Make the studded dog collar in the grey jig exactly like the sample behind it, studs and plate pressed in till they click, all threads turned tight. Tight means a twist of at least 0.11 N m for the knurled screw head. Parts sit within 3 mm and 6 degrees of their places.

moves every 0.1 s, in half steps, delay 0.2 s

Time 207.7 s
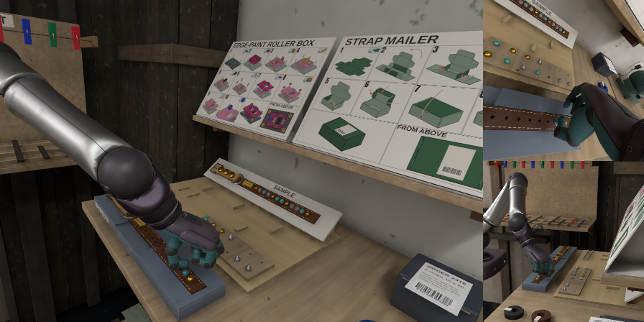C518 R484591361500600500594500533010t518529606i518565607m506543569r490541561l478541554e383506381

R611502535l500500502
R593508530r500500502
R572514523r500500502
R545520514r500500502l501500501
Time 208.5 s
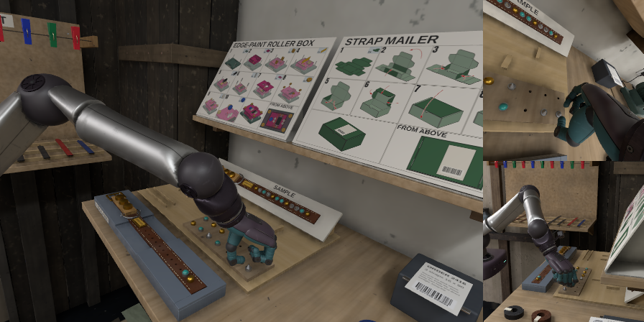C518 R509594369500600500594500533011t518529606i518565607m506544574r490541565l479540559e404520386

hold
hold
R499506498
R498514497
R498518497
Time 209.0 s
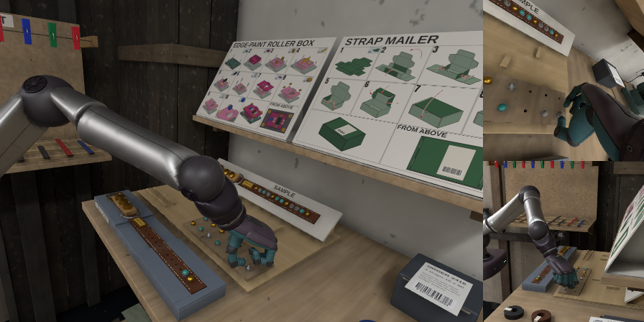C518 R510595369500600500594500533011t518529607i518565607m506544574r490541566l479539560e405521386

R498516497
hold
hold
hold
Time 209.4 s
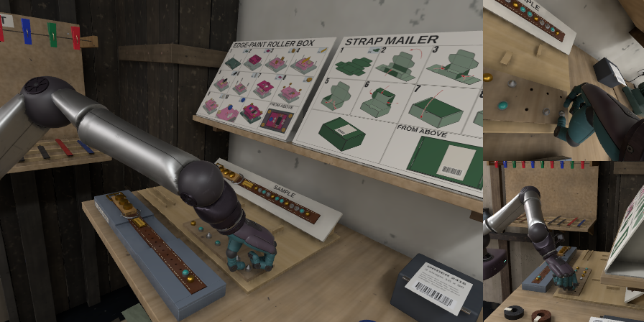C518 R510597369500600500594500533011t518529607i518565607m506544574r490541566l479539560e405521386

Rt499505500i500496501
hold
Rt500504500i500495500
Ri501494500
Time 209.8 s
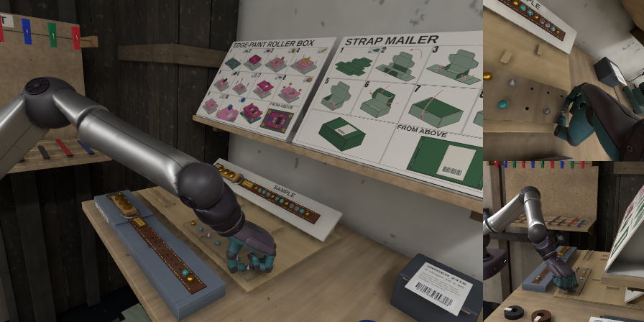C518 R509598369500600500595500533007t517531607i518563608m506544574r490541566l479539560e405521386

Rt501497500i501494500
Rt500496500i500495500
Rt500502498i500498498l500500499
Rt500506498i500499498m500500498r500500498l500500498
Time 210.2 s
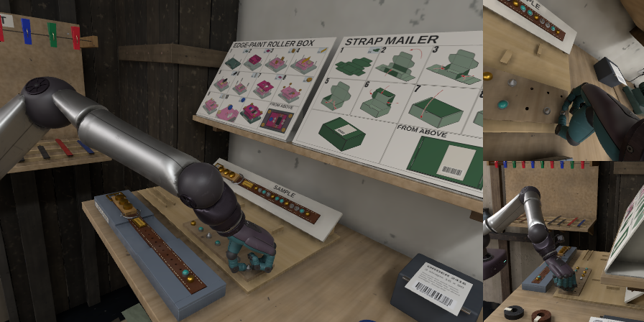C518 R509598369500600500595500533004t518531607i519557609m506544574r490541566l479539560e405521386

Ri501497498m500500497r500500497l500500498
R499494498m500500497r500500497l500500498
R499486498i501495498m500500497r500500497l500501498
R496474498t501504498i501493497m500500497l501501498
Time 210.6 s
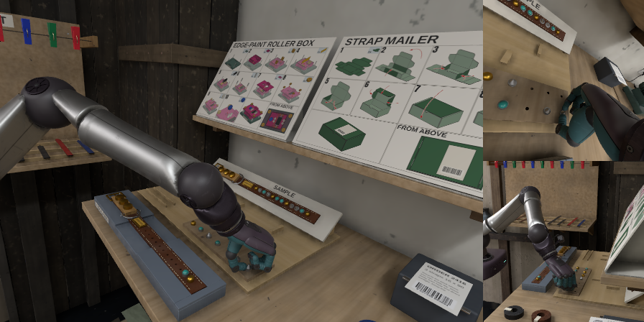C518 R509598369500600500595500533002t517533606i519557608m506544572r490541564l479539558e405521386

R489466498t501505497i501493496m500500497r500501498l501501498
R471466492t500506497i501492496m500500497r500501498l500501498
R447470489t500507496m500500497r500501498l500500498
R414478482t500508496i502491495r500501497l500500498
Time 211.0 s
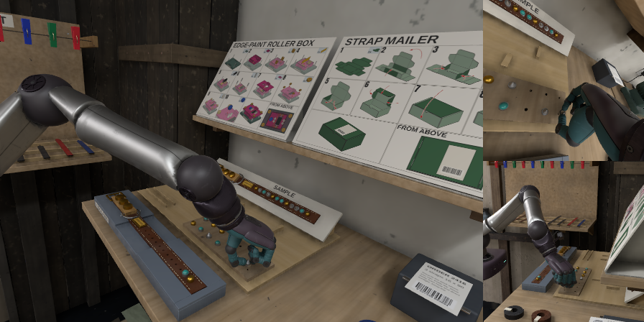C518 R509594369500600500595500533002t518533607i519557608m506544568r490541561l479540555e404520386

R389488476m500501498l500501498
R378494474
R381500474t501509495i502490494m500501498r500501498l500501499
R402502478
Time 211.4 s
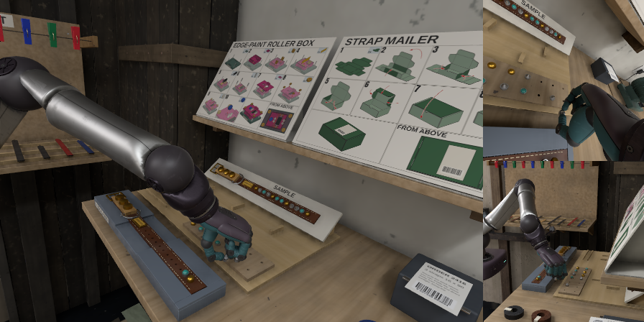C518 R495590366501600500595499533003t517533607i519557609m506545565r490542558l478541552e394513385

R423506483
R448510486
R466512491
R481510493
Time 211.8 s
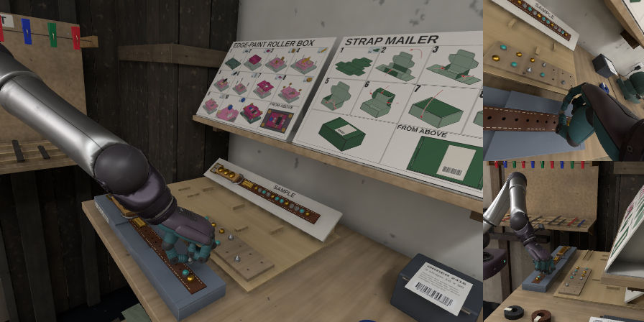C518 R479591363501600500594499533003t517533607i521557609m506545563r490543556l478542552e379506381

R491504497498500501500
hold
hold
hold
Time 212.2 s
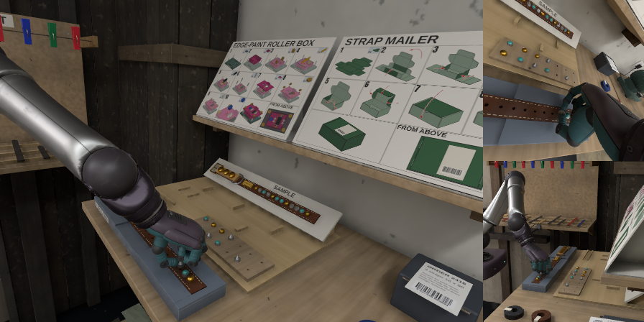C518 R476592362500600500595500533003t517533607i521557609m506545563r490543556l478542552e377504380

R501502494
hold
R501506494
R501506497
R499508498
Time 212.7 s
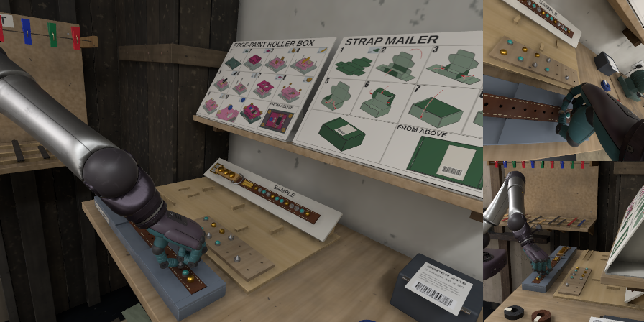C518 R476593362500600499595500533003t517533607i521557609m506545563r490543556l478542552e377505381

R499508498
hold
hold
Rt503509496m500500499l500500499
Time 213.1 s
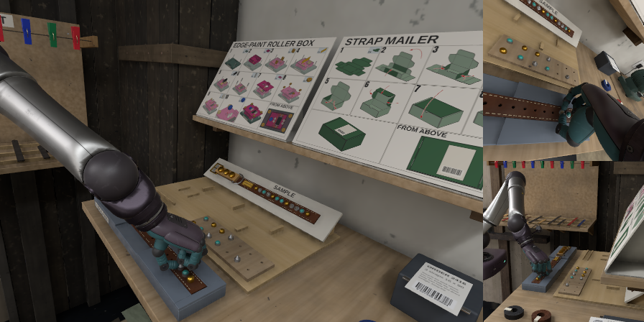C518 R476594362500600499595500533003t517533607i521557609m506545563r490543556l478542552e378505381

hold
hold
R499504498t502515492i501484490m500499501r499500501l501500501
R499506498t503523485i503478483
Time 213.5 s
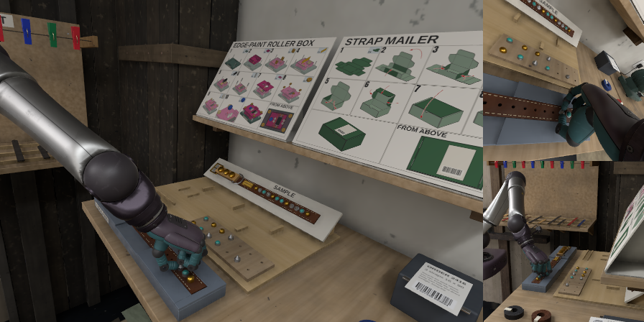C518 R476594362500600499595500533003t518533607i521557609m506545563r490543556l478542551e378505381

R498512497m500500501
R498518497t504524485
R495522496r500500499
R495526496t502525483i505477482
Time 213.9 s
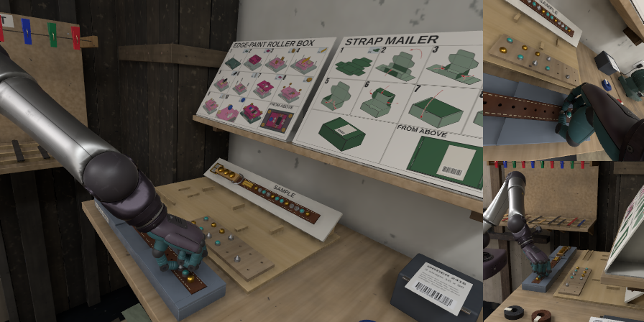C518 R476594362500600500595500533002t518534607i519557609m506544563r489543557l478542552e378505381

R496526498e508500497
Rt503525484i506476482m500500499l500500499e508500497
hold
hold
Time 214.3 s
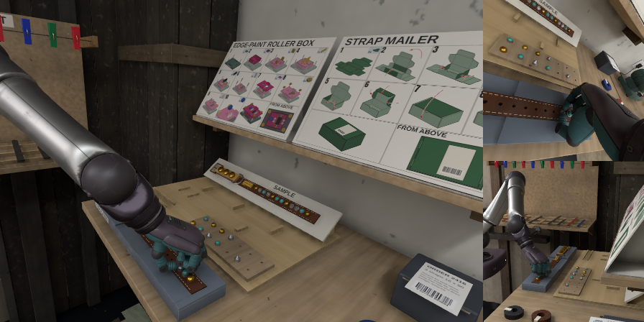C518 R476595362501600500595499532003t519534605i519558608m506545564r490543557l478542552e378505380

hold
R499512498t501514493i503486492
R502502499t500500501i500499500
R502498499t500498500i500502500
R502494499t500495501i499504500
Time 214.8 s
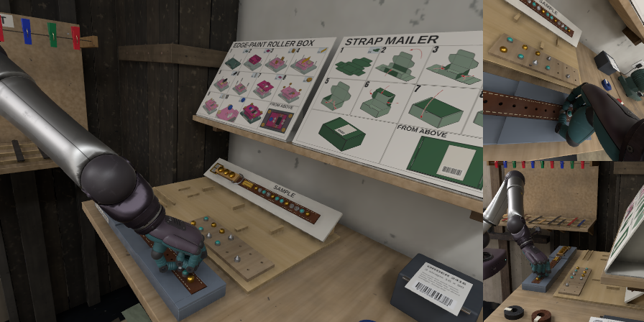C518 R475595362501600500595499533002t519534605i518558608m506545563r490543556l478542551e378504380

R504486500t500494500i499507500m500499503r500499502l500499501
R508476502t499497500m500499507r500499504l501497503
R524474511t499499500m500498507l501498505
R542478521m500500506r500499506l501499503
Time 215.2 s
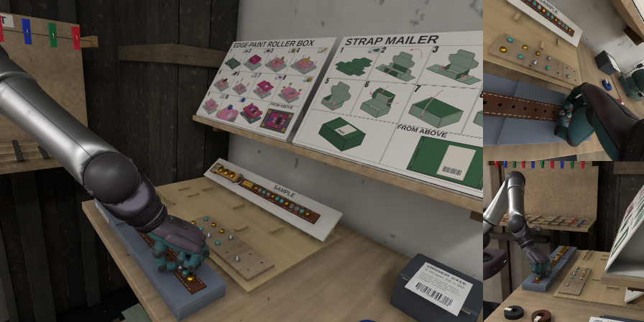C518 R476594362500600499595500533009t519530606i518562608m506544563r490542557l478541551e378505380

R567486533m500500505l500500502
R588494543r500499504l500500502
R599498550r500500502
R601502549r500500502l501500502
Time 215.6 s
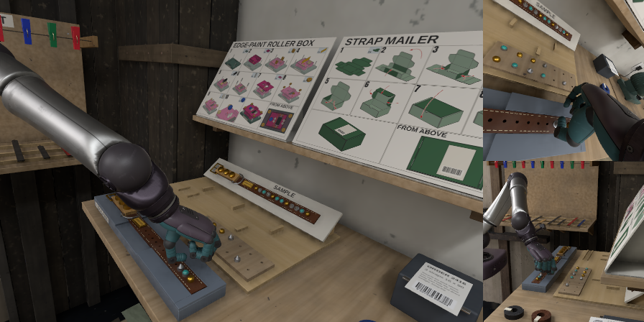C518 R482590365500600499595500533011t518528606i517565608m506543572r490541563l478539556e381507383

R584508541
R564514530502502499500l501500502
R539520520
R521522510l500500501
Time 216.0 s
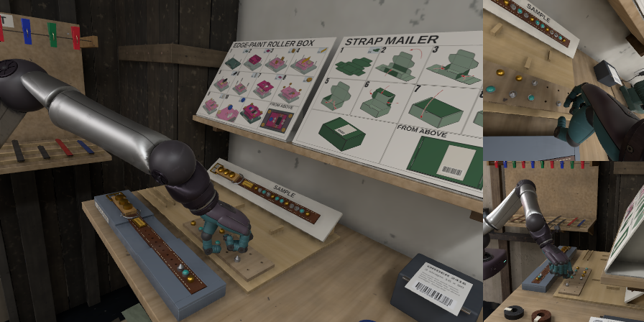C518 R498591373499600499594501533011t518528606i517565608m507543574r490541566l479539558e393515388

R509516503
hold
hold
hold
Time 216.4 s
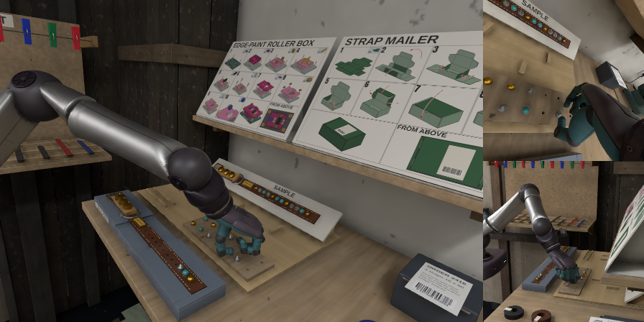C518 R504594376500600500595501532011t518528606i517565608m507543574r490541566l479539559e398519389

R499500498
hold
R499504498
R499512498
R499518498
R499518498
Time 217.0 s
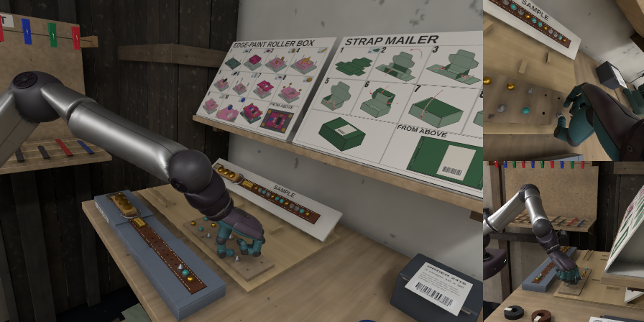C518 R504595376500600500595500532011t518528606i517565608m507543574r490541566l479539559e398519389

R499512498
hold
hold
hold
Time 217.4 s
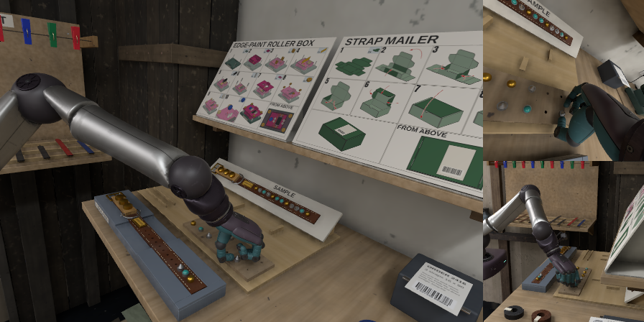C518 R504598376500600500595500532011t518528606i517565608m507543574r490541566l479539559e398520390

Rt500505500i501495500
hold
Ri500495500
Ri500495500
R499500498t500497500i500495500
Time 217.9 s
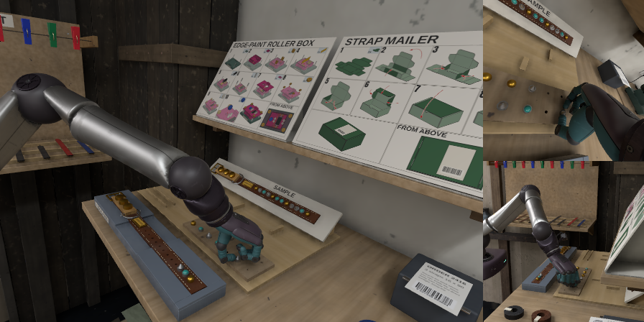C518 R504598376500600500595500532005t518532606i518561608m507543574r490541566l479539559e399520390

R499500498t500496500i501495500
Rt500501500i500499499
Rt500505499i500498498m500500499r500500498l500500499
R499496498m500500497r500500497l501501498
